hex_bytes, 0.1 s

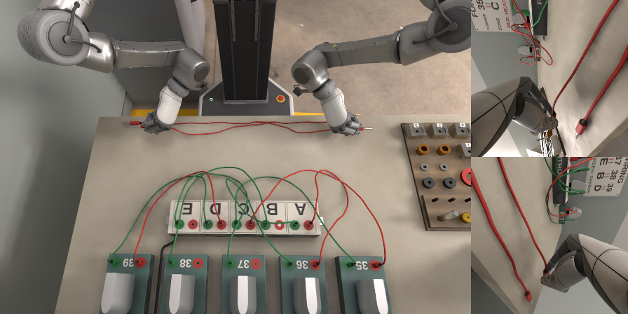R -297 793 458, -80 60 1, -1 0 -100, 2, tips 16 37 135, 17 62 136, 7 47 72, -11 45 64. L 329 795 438, 80 59 -2, 2 0 100, 1, tips 16 -37 135, 17 -62 137, 7 -48 72, -11 -45 64. Base. Camera 844, -3 92 40, 100 4 0

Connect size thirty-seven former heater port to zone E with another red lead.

78D8837527F78B07C1FFF80080D8008008008008008017EF8008008007B676E7377EC8A87D9FFF8008008008008008008008008008007F97ED800800800
